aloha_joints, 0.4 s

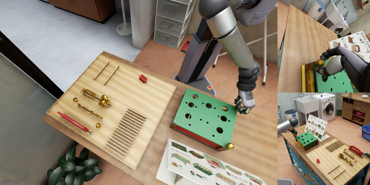R joints 131 59 19 119 45 35 -97, 476 -238 116, -2 0 -100, 100 -1 -2, 28, tips 12 19 104, 20 59 105, 5 60 106, -8 34 55. Torso joints 825. Base. Camera 605 -760 748, -47 11 -88, 27 96 -3
[2.280, 1.021, 0.338, 2.071, 0.783, 0.608, -1.684, 0.34, 0.012, 0.019, 0.104, 0.020, 0.059, 0.105, 0.005, 0.060, 0.106, -0.008, 0.034, 0.055, 0.825, 0.000, 0.000, 0.000]

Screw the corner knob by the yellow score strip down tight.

[2.384, 0.940, 0.145, 1.992, 0.915, 0.219, -2.056, 0.34, 0.012, 0.019, 0.104, 0.020, 0.059, 0.105, 0.005, 0.059, 0.106, -0.008, 0.034, 0.055, 0.826, 0.000, 0.000, 0.000]
